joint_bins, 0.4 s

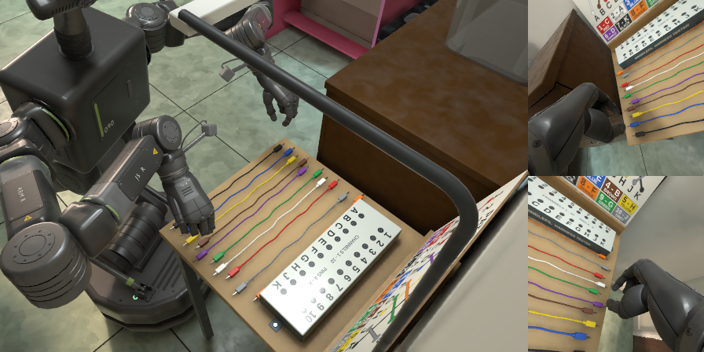R joints 113 39 -97 136 69 -107 126, 405 -154 121, 0 0 -100, 85 -53 0, 8, tips 15 30 125, 15 63 125, 6 44 74, -10 40 66, -21 39 59. L joints 83 56 -58 133 61 -92 58, 445 188 144, 1 3 -100, -98 18 0, 8, tips 15 -30 125, 15 -63 125, 7 -44 74, -10 -40 66, -22 -39 60. Torso joints 176. Base. Camera 714 -543 900, -24 57 -79, 92 39 0

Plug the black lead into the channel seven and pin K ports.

143 113 105 139 136 139 158 21 128 128 128 128 128 128 128 128 128 128 128 128 128 128 128 133 112 104 135 97 102 118 22 128 128 128 128 128 128 128 128 128 128 128 128 128 128 128 129 128 128 128
